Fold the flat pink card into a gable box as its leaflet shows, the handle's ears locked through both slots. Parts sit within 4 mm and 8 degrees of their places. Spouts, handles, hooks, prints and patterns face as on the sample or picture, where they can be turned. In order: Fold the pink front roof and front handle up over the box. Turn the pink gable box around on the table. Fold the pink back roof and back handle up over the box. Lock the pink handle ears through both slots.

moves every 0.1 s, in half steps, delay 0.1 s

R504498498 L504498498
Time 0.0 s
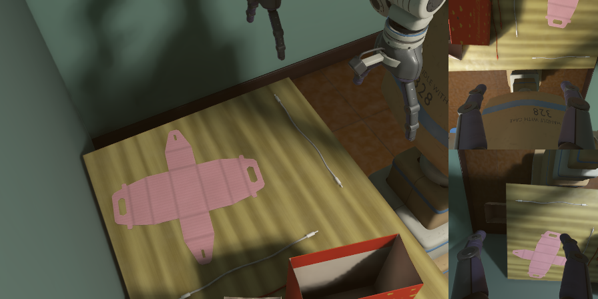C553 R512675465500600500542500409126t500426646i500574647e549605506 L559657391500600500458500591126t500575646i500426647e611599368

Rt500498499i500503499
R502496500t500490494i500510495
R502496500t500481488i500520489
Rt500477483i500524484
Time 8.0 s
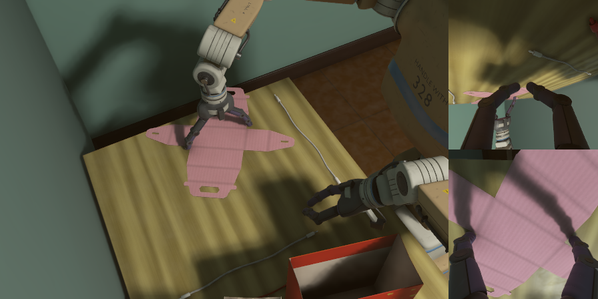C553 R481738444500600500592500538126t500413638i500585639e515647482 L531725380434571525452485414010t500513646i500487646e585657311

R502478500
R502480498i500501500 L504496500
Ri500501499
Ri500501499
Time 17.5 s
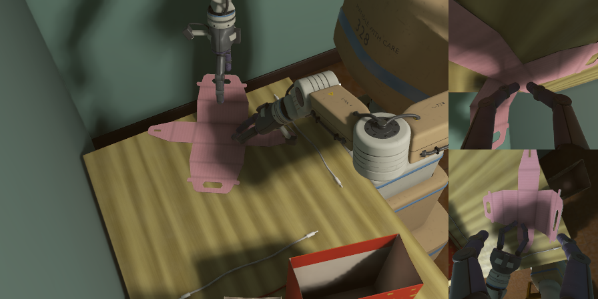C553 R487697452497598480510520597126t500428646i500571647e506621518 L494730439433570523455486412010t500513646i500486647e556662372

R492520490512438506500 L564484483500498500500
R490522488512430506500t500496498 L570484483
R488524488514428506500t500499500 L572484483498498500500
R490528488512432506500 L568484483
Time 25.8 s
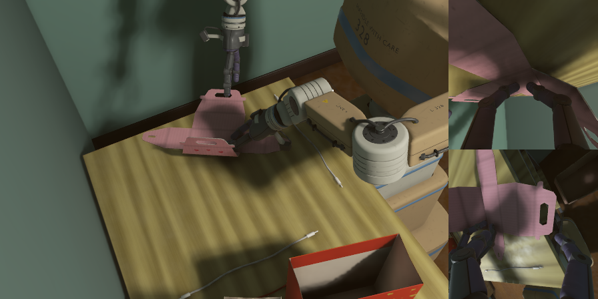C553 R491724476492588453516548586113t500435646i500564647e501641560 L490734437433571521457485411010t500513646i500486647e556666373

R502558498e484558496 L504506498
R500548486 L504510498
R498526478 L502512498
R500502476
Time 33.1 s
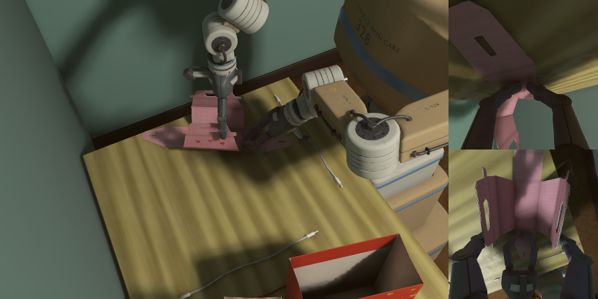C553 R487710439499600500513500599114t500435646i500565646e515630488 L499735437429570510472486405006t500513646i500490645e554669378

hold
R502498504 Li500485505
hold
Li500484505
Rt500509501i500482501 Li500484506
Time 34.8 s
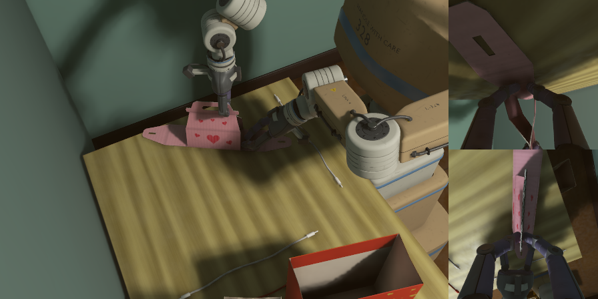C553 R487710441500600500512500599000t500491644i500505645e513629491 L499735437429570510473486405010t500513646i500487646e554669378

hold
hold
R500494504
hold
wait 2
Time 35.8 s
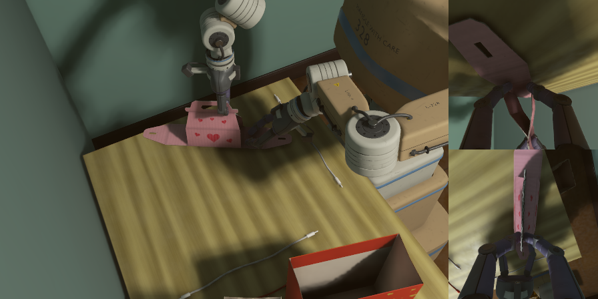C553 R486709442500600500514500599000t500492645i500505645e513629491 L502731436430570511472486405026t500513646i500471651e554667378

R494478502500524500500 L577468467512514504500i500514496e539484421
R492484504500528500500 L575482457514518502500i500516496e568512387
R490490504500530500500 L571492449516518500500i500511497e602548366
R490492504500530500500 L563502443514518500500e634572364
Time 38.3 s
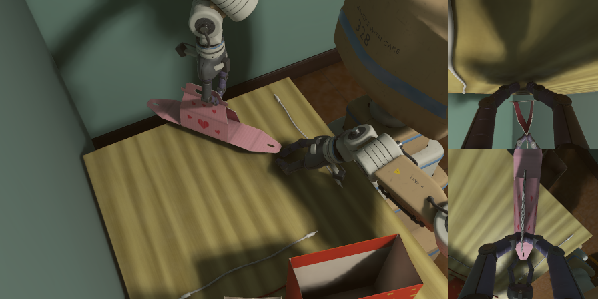C553 R482702443500600500549500587000t500492645i500505645e515628489 L520735422434564538450500413010t500513646i500487647e588684342

R506538510496500502500 L476498526500498500500
R506534508496500502500 L484496518
R506524506 L494496510
R504516504 L498486504
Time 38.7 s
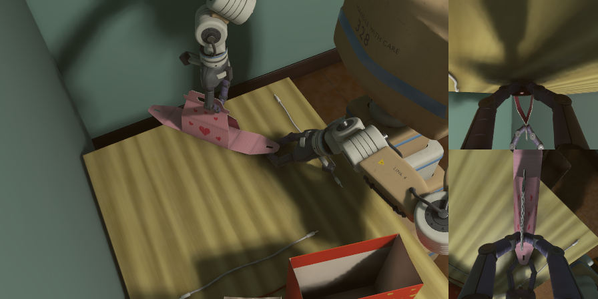C553 R482710444499600498549503587000t500492645i500505645e509631494 L514735427433564538451500413010t500513646i500487647e581685347

R504516504 L494468504
R502512504 L486452510500498502500
R502506504498500500500 L480444514502498506500
L476444518504500508500e480468506
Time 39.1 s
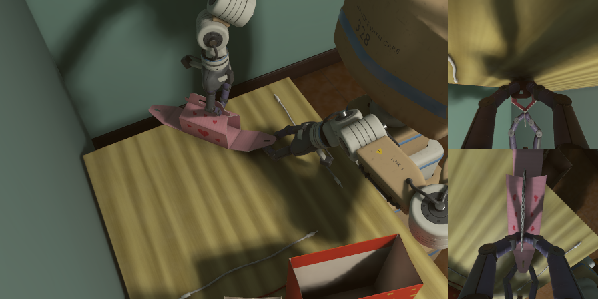C553 R483713445499600497549503587000t500492645i500505645e508632495 L512728428432563537452500412010t500513646i500487647e578681348

L470448520506500512500
L464452523508500514500
L460460525508500514500
L460466525508500512500
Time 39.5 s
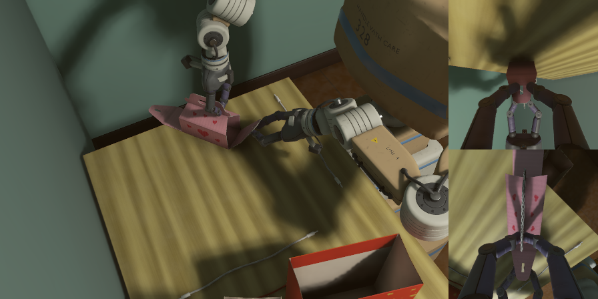C553 R483713445499600497549504587000t500492645i500505645e508632496 L505718432427555540452500412010t500513646i500487647e574677350

L464474523506500508500
L474484516502500506500
L488492508
hold
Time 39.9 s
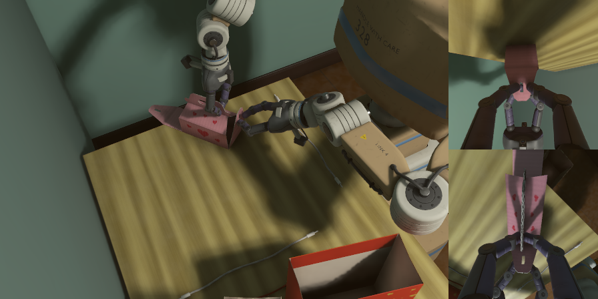C553 R483713445499600497549504587000t500492645i500505645e508632496 L497713436424550542452500412010t500513646i500487647e571678353

hold
hold
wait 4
R504498506
R506494508
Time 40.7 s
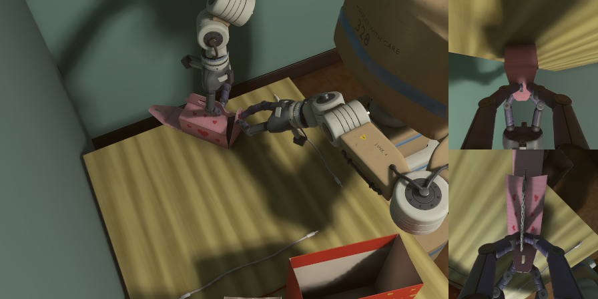C553 R483713445499600497549504587000t500492645i500505645e508632496 L497713436424550542452500412010t500513646i500487647e571678354

hold
hold
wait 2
L500496504
L500496508
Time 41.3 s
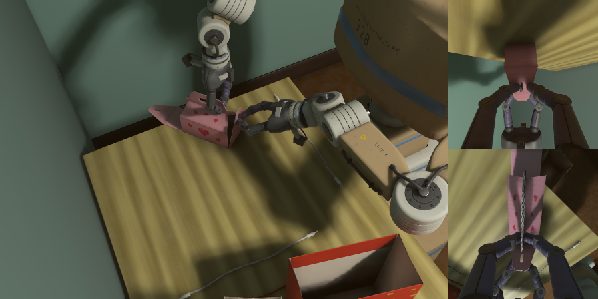C553 R483712445499600497549503587000t500492645i500505645e507632497 L497713436424550542452500412010t500513646i500487647e571678354

L498496512
L496494510
L494494508
L492496506
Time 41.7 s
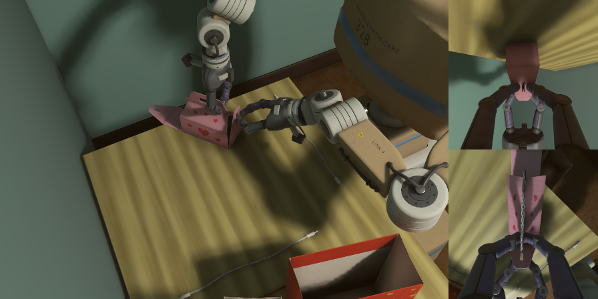C553 R483712445499600497549503587000t500492645i500505645e507632497 L496713438424550542452500412010t500513646i500487647e570678355

L492496508
L492496508
L494496506
L494496506
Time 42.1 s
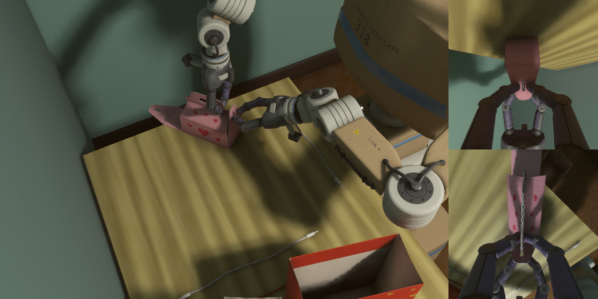C553 R483712445499600497549503587000t500492645i500505645e507632497 L495713439424550542452500412010t500513646i500487647e568678357

L492496506
L492496506
L494496506
L494496506
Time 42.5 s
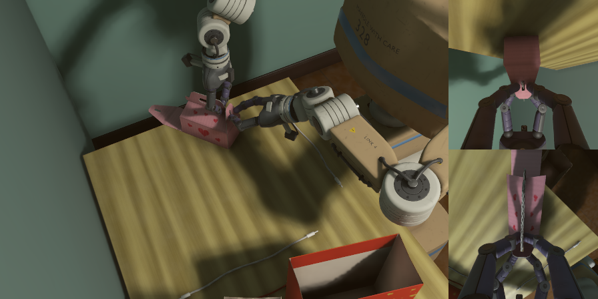C553 R483712445499600497549503587000t500492645i500505645e507632497 L492712440424550542452500412010t500513646i500487647e567678358

L494498506
L494498506
L496498506i500500499
hold
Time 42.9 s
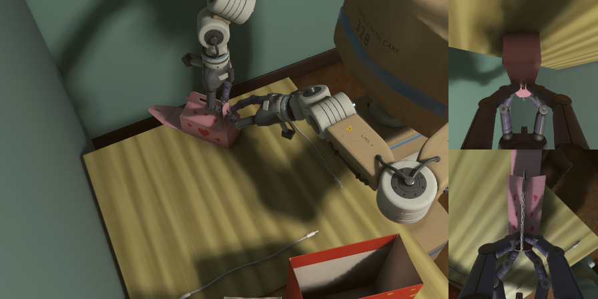C553 R483712445499600497549503587000t500492645i500505645e507632497 L491712440424550542452500412010t500513646i500487647e566678359

hold
R504498502 L500498502
Li500500501
R504494502 L504498498
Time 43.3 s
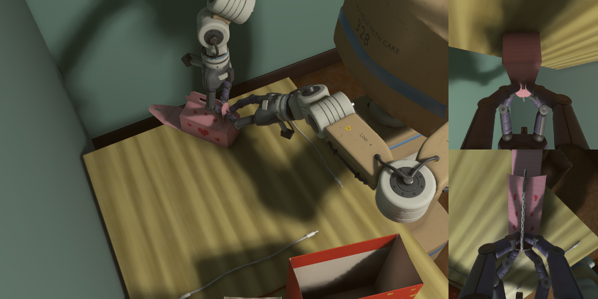C553 R483712446499600497549503587000t500492645i500505645e507632497 L490712441424550542452500412009t500513646i500487646e566678359

R504478502500502500500 L522498486t500498499i500503499
R504464502502506500500 L544498469t500500501i500499500
R504466502502522500500e518478490 L567496451i500499500e549494445
R506474502500538502500e514482494 L581500439t500501501
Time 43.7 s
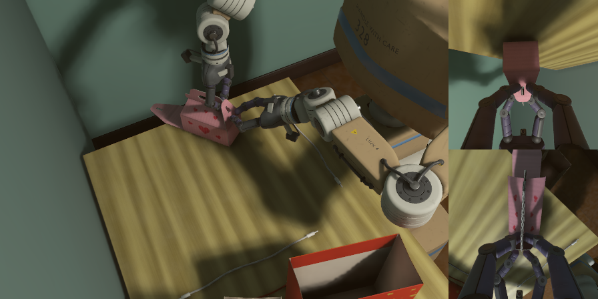C553 R483709446499600497550503586000t500492645i500505645e509630497 L495713438424550542452500412007t500512645i500488646e569678355

R508480504500556502500e510488496 L585512433498502496500
R508484504500570500500e508494494 L583528431496506492500
R508488504500578500500e506498494 L573550433494512490500
R508492504500580500500e508496494 L559568441492514486500
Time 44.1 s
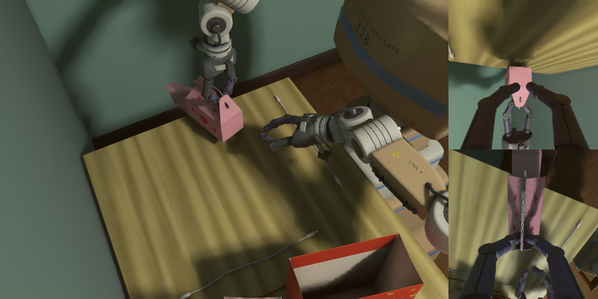C553 R484704446497600498580503560000t500492645i500505645e511626497 L512716423426552542451500413010t500513646i500487646e586677341

R504492506500582500500e508498490 L547572447490514486500
R500492506500580500500e508500490 L539562457492514488500
R498494506500582500500e506502490 L531548466492510490500
R496494506500580500500 L520532478494506492500
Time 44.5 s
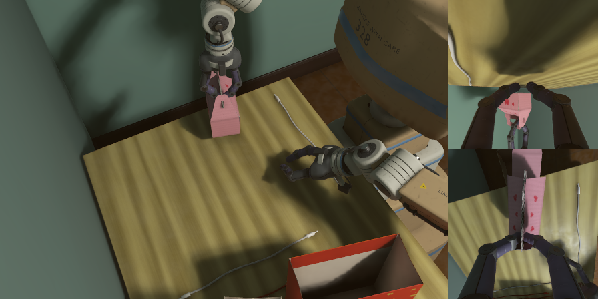C553 R485703446496600500600504505000t500492645i500505645e512625496 L523730412436561546442500419010t500513646i500487646e602680335

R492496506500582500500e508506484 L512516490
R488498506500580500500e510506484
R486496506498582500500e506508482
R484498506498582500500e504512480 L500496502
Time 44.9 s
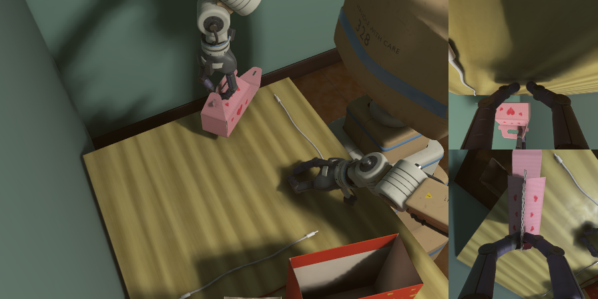C553 R483702447497600502585504448000t500492645i500505645e514625493 L526735408439564546440500420010t500513646i500487646e605680334

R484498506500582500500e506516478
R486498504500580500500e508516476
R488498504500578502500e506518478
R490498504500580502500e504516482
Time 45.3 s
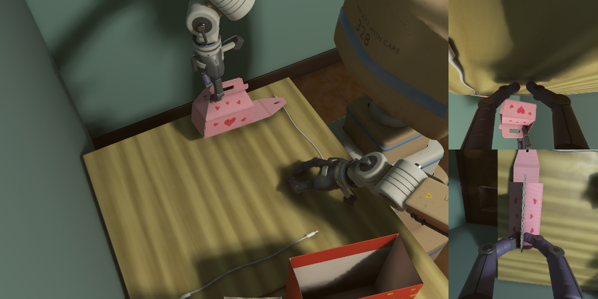C553 R479702447499600503547503412000t500492645i500505645e515627490 L526735408439564546440500420010t500513646i500487646e605680334

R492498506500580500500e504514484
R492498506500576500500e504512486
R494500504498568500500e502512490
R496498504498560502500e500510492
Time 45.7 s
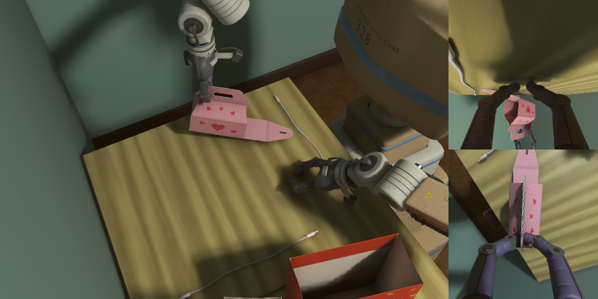C553 R476702447500600504483504401000t500492645i500505645e516629487 L526735408439564546440500420010t500513646i500487646e605680334

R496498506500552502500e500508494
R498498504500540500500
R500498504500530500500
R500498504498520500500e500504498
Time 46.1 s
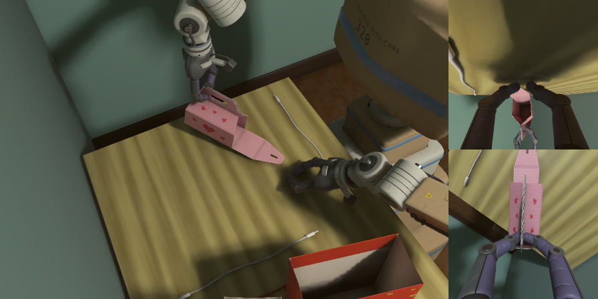C553 R475702447501600503447503415000t500492645i500505645e516631486 L526735408439564546440500420010t500513646i500487646e605680334

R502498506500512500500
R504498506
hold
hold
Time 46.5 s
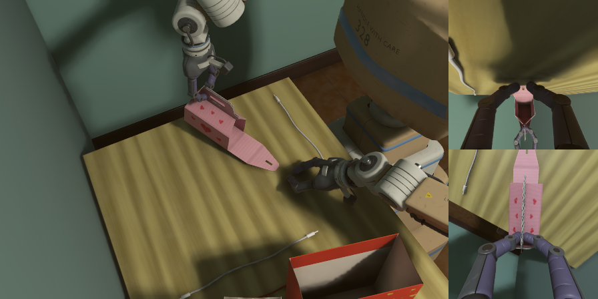C553 R475702447502600503439504421000t500492645i500505645e516631486 L526735408439564546440500420010t500513646i500487646e605680334

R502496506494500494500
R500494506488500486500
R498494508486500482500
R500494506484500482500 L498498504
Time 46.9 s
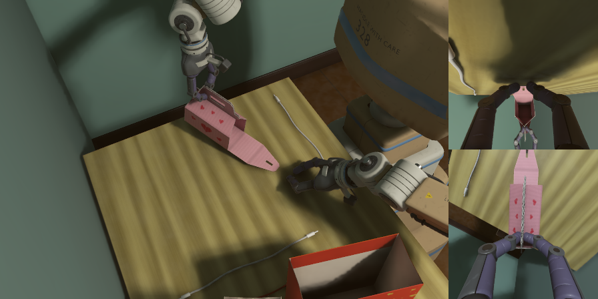C553 R475702447506600499439503421000t500492645i500505645e515631487 L526735408439564546440500420010t500513646i500487646e605680334

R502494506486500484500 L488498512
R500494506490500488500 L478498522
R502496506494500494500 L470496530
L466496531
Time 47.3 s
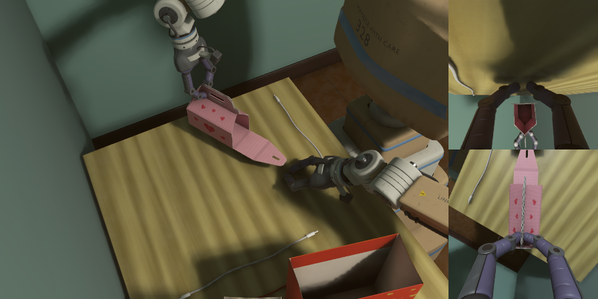C553 R475701448518598490439503420000t500492645i500505645e511633490 L523735410439564546440500420010t500513646i500487646e601681336

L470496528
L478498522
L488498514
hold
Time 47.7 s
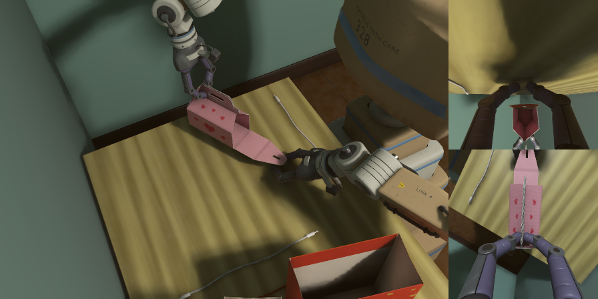C553 R475701448519598489440503420000t500492645i500505645e511633491 L517735416439564546440500420010t500513646i500487646e593683339

hold
hold
hold
R502518504500500498500
R502536502
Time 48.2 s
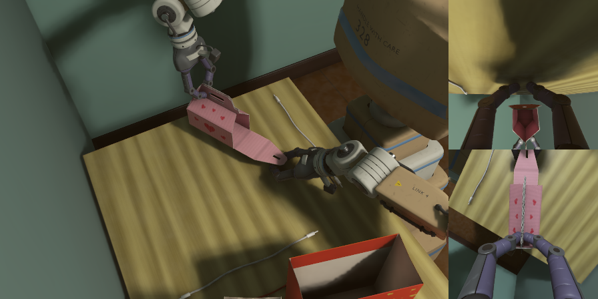C553 R475701448519598489440503420000t500492645i500505645e511633491 L516735416439564546440500420010t500513646i500487646e592683340

R502542502498500498500
R502538504498500498500
R502530504
R502522504 L502492502
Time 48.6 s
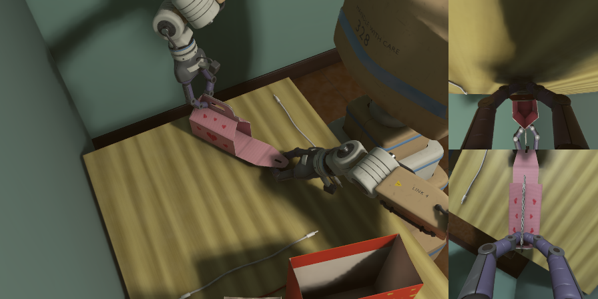C553 R474709447521597489440504420000t500492645i500505645e508637491 L516735416439564546440500420010t500513646i500487646e592683340

R504514504 L500474502500502502500
R504510504 L498454504
R504508504 L490442510502500504500
L480440518506500506500
